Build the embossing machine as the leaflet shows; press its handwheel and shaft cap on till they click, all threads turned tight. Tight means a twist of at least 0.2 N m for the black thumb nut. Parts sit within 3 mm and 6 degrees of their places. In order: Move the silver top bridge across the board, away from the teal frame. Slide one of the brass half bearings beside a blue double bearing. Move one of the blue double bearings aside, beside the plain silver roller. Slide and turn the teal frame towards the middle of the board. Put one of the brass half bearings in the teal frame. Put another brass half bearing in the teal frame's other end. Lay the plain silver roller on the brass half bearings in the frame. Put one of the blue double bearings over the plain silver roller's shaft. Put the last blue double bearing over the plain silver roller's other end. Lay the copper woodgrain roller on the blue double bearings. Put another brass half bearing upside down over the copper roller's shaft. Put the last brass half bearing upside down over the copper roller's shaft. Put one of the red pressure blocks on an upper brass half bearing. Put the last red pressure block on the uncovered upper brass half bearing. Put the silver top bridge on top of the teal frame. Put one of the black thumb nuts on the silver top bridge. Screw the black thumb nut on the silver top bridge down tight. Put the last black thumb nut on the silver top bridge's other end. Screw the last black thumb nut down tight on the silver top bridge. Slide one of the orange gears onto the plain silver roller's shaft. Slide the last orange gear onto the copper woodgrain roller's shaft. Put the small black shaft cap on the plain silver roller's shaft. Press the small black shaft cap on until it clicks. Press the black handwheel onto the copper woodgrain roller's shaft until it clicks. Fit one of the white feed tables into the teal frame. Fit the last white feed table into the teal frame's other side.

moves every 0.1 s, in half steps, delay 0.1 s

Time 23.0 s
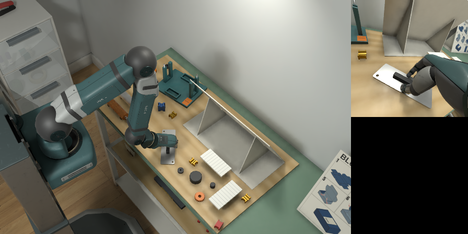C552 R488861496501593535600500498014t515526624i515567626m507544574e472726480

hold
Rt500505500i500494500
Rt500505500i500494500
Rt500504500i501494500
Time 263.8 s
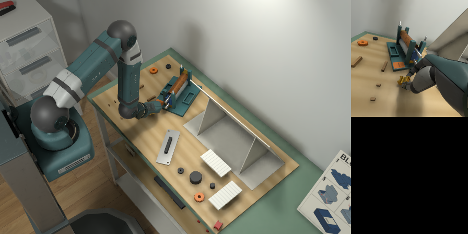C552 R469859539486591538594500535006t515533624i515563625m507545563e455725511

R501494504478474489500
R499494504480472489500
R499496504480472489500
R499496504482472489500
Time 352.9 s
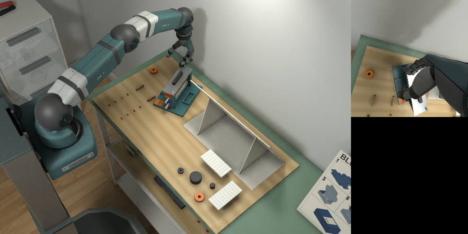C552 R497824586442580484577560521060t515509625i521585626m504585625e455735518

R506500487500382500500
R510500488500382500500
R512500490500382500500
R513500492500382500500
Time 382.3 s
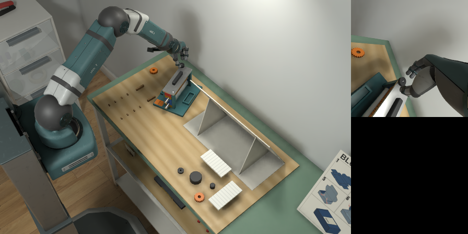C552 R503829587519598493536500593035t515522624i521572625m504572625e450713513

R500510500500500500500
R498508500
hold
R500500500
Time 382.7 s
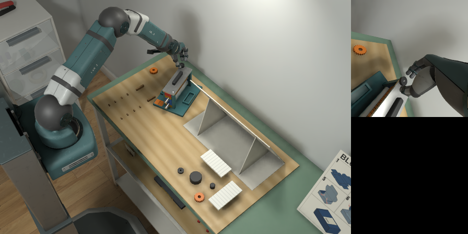C552 R503831587521598492534500594035t515522624i521572625m504572625e450714514

hold
hold
hold
R500506500
R500514500
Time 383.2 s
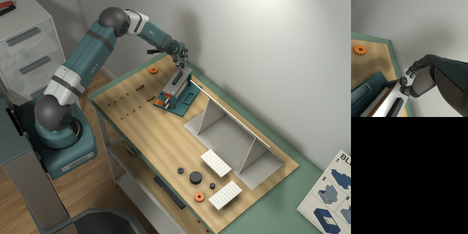C552 R503831587520598492535500594035t515522624i521572625m504572625e450714514

R502518500
R502516500
R500510498
hold
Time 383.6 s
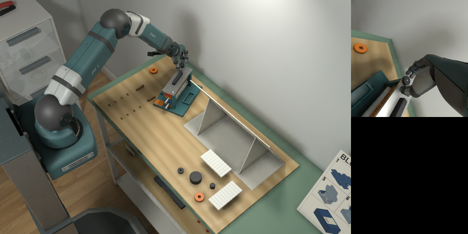C552 R503834587521598492535500594035t515522624i521572625m504572625e451717514

Rt500504500i500496500m500495500
hold
Ri500496500m500495500
Rt501504500i500496500m500495500
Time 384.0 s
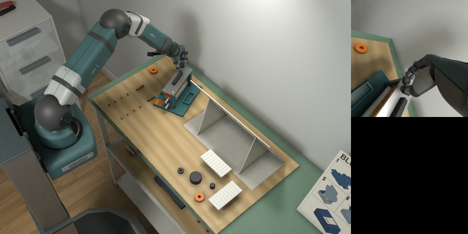C552 R503834586520598492535500594029t514524624i521569625m504568625e451717514

Ri500496500m500495500
Rt501504500i500496500m500495500
Rt501504500i500501500m500495500
Rt501504500m500494500
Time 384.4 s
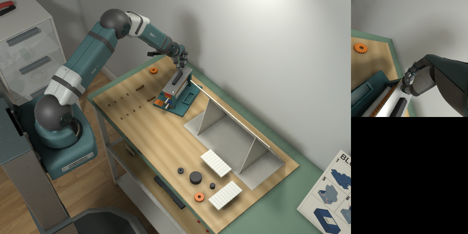C552 R503834587520598492535500594023t514526624i521565626m504562626e451717514

Rt501505500i500501500m500500499
Rt501505500
Rt500505500
Rt501506500
Rt501507498i500495499m501497499
Rt502519493i500487496m501493497
Rt504530487i499480493m501488495
Rt504532486i499480492m500488495
Ri499480492
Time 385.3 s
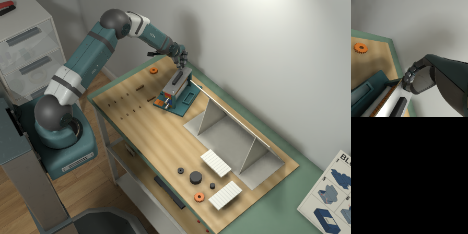C552 R503834586520598492535500594016t515532624i521565625m504561625e451717514

hold
hold
R500502502503510508500
R502502502507522515500
R502500502509526517500
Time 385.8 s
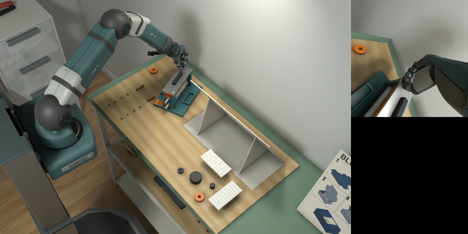C552 R503834586516598493539500592015t513532624i521564625m503560625e451717514

R502500502509526517500
R502500502511526516500
R504500499511526514500t508531486i499481493
R504500499511526514500
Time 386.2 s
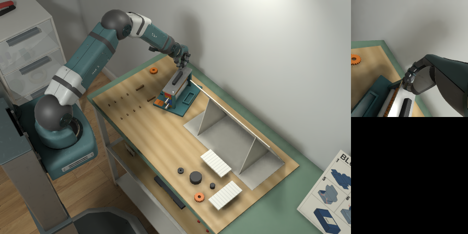C552 R503834587504600498556500583015t510532624i521563624m503561625e451717514

R504500499511526514500t511531486
R502500500512526514500
R502500500514528514500
R502500500514528514500
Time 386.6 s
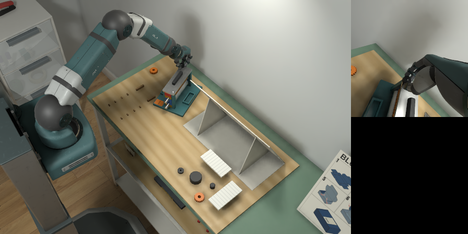C552 R503834586494600506570500571015t511532624i522563625m503561624e452717513

R502500500514526514500t512532486
R502502500516526513500
R500502500516524512500
R500502500512516508500
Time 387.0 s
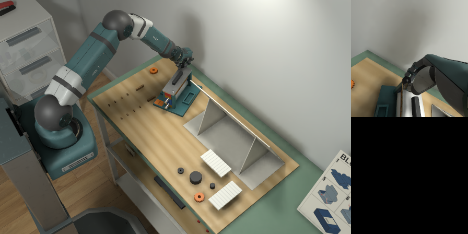C552 R503834587487597519582500557015t509532624i522562624m504561624e453716513

Rt515533485i498484493
hold
Rt517533485
Rt513526490i500487495m501492497
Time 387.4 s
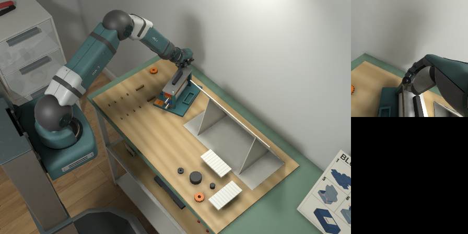C552 R503833587486596523585500553015t509532624i520562624m504561624e453716512

Rt504509498i500495499m500497499
Rt499499500i500501500m500501500
Rt499497500i500503500m500503501
Rt500496500i500505500m500505501
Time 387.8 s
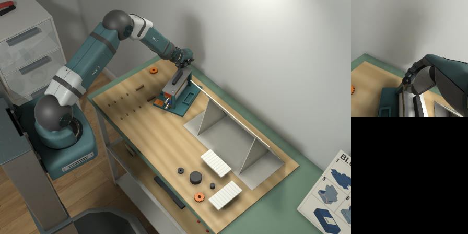C552 R503833587486596523585500553018t508530624i521564625m504562624e453716512

Rt505492500i500509500m500509501
Rt507492500i500505500m500511501
Rt506495501m500511502
Rt503500500m500503501
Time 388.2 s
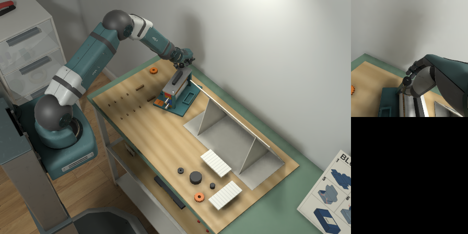C552 R503834587486596523585500553034t513522624i521571625m504572625e453716512

R500498500500500500500t501502500m500498500
Ri500499501m500496500
hold
hold
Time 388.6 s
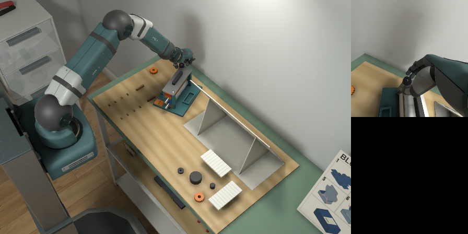C552 R503834587486596523585500553033t515523624i521570625m504571625e453716512

R498500502493490495500
R498500502486478490500
R498500502484474488500
R498500502484474488500
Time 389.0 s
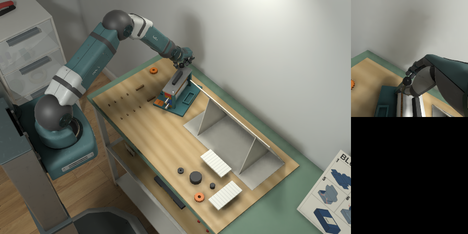C552 R503834587489598515579500561032t515523624i521570626m504570625e453717513

R498498502486474486500
R496500503488474486500
R496500503488474486500
R498500502488474486500
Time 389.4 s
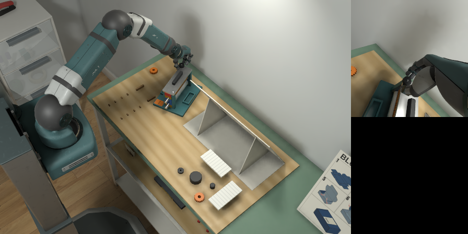C552 R503834587496600504566500575032t515523624i521570626m504570625e452717513

R498500500489476486500
R498500500491476485500
R498500500491474485500
R498502500491474483500
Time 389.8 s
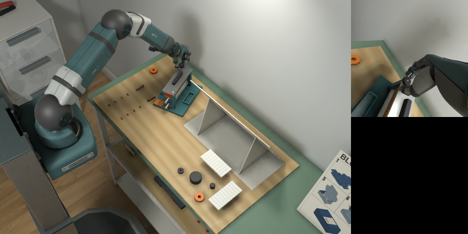C552 R503834587507600496551500586032t515523624i521570626m504570625e451717514

R496502501491474483500
R496502499493476483500t500500501
R498502500496486488500
hold
